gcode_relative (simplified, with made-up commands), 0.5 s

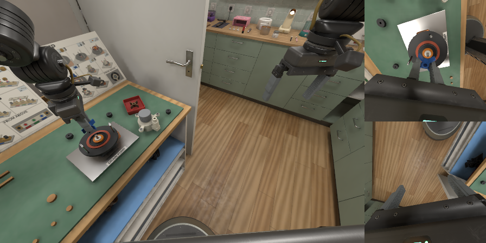R 424 -319 1125, 0 0 -100, 0 100 0, 110. L 448 296 1009, 1 1 -100, -89 -45 -1, 23. Camera 128 -5 1361, 67 -4 -74, -6 -100 0

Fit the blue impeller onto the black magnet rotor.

T2 G91 G1 X-2.6 Y-2.0 Z-20.9 A0.0 B0.0 C0.0 S13.6
